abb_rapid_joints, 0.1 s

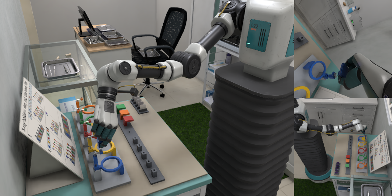R joints 57 -8 48 28 -72 -84, 707 -61 176, 44 -5 -90, 17 99 3, 6, tips 16 31 123, 16 61 124, 6 45 63, -10 43 56, -22 42 51. Torso joints 448. Base. Camera 916 563 686, -46 -75 -48, -85 53 -1
MoveAbsJ [57.0,-8.0,48.3,27.8,-72.3,-84.3], vmax, fine, tool0;
g_MoveTo 6.2;
Set_thumb [15.5,31.4,122.7];
Set_index [16.4,60.6,123.7];
Set_middle [6.3,44.6,63.0];
Set_ring [-10.0,43.3,55.9];
Set_little [-22.0,42.1,50.5];
Set_torso [448.3];
Set_base [0.0,0.0,0.0];

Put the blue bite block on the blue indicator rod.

MoveAbsJ [57.0,-8.0,48.1,27.8,-72.2,-84.3], vmax, fine, tool0;
g_MoveTo 6.4;
Set_thumb [14.1,31.3,122.4];
Set_index [15.8,60.1,123.5];
Set_middle [6.3,44.7,63.1];
Set_ring [-10.2,43.1,55.8];
Set_little [-21.5,41.1,51.5];
